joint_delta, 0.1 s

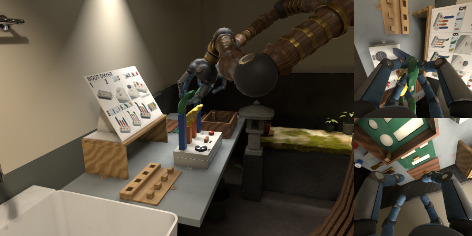R joints 71 93 -120 118 40 -56 60, 680 -458 268, 51 -18 -84, 85 21 48, 70, tips 0 -45 178, 45 0 179, 0 44 179, -45 0 179. L joints 37 58 -89 119 30 -94 -68, 686 37 314, 54 -5 -84, 65 65 39, 32, tips 0 26 178, 27 0 179, 2 -26 177, -27 1 178. Torso joints 543. Base. Camera 416 1149 555, 27 -92 -28, -96 -27 -3

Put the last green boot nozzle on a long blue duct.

R500500500500500500500499t500500500i500500500m500500500r500500500 L502497496499496503500485t501487493i479507489m494517491r523496488 B500500500
